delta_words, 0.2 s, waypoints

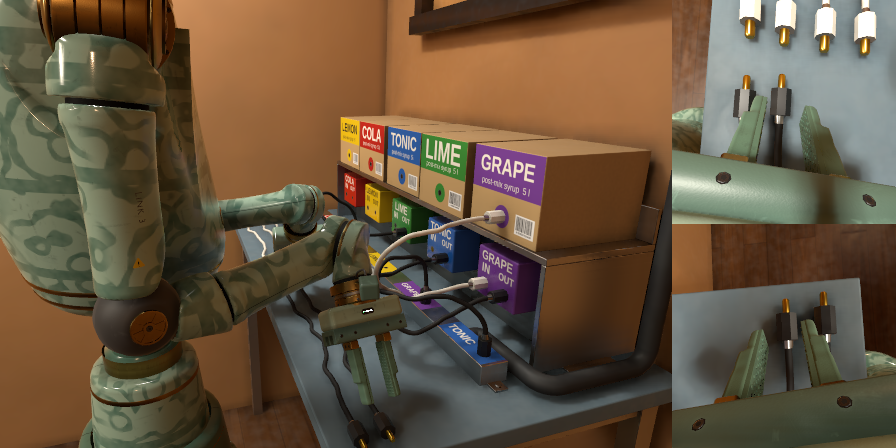R 57 399 546, 23 84 -49, -90 -1 -44, 31. L -89 399 998, -10 84 53, 98 0 17, 31. Base. Camera 1253, 0 28 96, 100 1 0

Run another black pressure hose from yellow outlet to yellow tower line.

R right 2 down 18 near 6 cw 1 L left 2 down 18 away 6 tipaway 0 B500500500
